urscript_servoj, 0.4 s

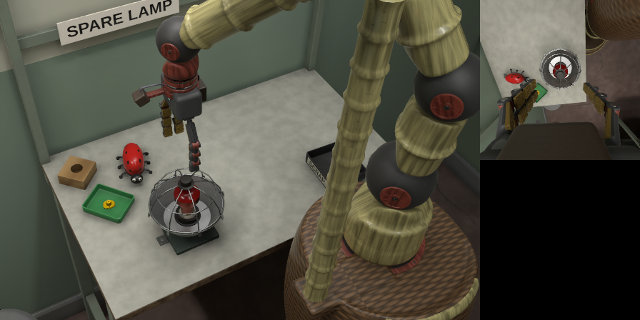R joints -44 -7 29 108 0 49 134, 347 306 291, 1 0 -100, -100 0 -1, 103. Torso joints 265. Camera -504 625 1241, 60 -32 -74, -43 -90 4
servoj([-0.7700, -0.1246, 0.5144, 1.8928, -0.0071, 0.8536, 2.3471])
rq_move(57)
set_torso([0.265])

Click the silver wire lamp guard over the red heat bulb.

servoj([-0.7690, -0.1278, 0.4979, 1.8812, -0.0013, 0.8931, 2.3422])
rq_move(0)
